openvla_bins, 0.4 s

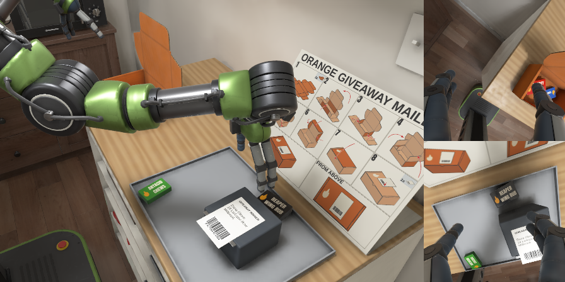R 88 48 734, 8 76 65, 33 59 -73, 110, tips 0 -64 145, 12 63 147, -12 64 147. L -441 -371 1187, 26 66 71, 87 16 -46, 126, tips 0 76 146, 12 -74 147, -12 -74 147. Base. Camera 624, 1 -79 -62

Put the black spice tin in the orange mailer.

159 146 134 129 120 122 224 128 128 128 128 128 128 128 128 128 128 128 128 128 128 128 254 128 128 128 128 128 128 128 128 128 128 128 128
